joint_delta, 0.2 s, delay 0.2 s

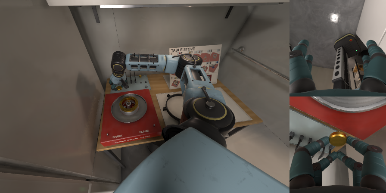R joints 81 66 -81 107 68 -76 -40, 549 -316 976, 41 -6 -91, 13 99 -1, 29, tips 19 -22 130, 19 23 131, -19 4 129, -19 -7 130. L joints 76 142 -47 133 -61 109 -34, 156 459 1133, -5 7 -100, 83 -55 -8, 112, tips 19 66 131, 19 -66 131, -19 -66 131, -19 66 131. Torso joints 696. Base. Head -50 47. Camera 103 -61 1396, 44 -52 -74, -76 -64 0

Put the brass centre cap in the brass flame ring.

R505642551723662525212485t500514496i500477491m500482490r500519490 L500499500500500499501500 B500500500
